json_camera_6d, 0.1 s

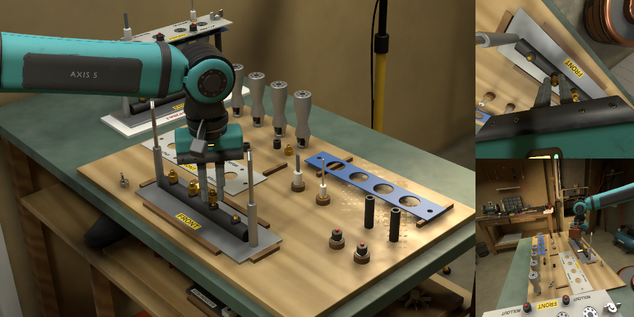R -44 60 1303, 4 87 48, -99 8 -6, 16. Camera 1608, -5 -87 -48
{"arm": {"position": [-0.044, 0.060, 1.303], "rotation": [0.096, 0.477, -0.874, -0.994, 0.085, -0.063], "gripper": 0.016}}

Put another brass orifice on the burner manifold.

{"arm": {"position": [-0.043, 0.064, 1.305], "rotation": [0.095, 0.478, -0.873, -0.994, 0.086, -0.062], "gripper": 0.010}}
